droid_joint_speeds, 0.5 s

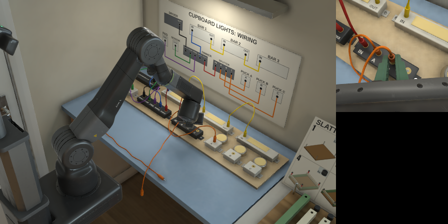R joints 14 51 84 65 32 -101, 640 -57 72, 54 37 -76, 56 -83 0, 12. Torso joints 503. Camera -469 -955 1233, 57 54 -61, 69 -72 1

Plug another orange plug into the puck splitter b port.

[0.01, 0.05, -0.01, 0.06, -0.01, -0.08, 1.00, 0.000]
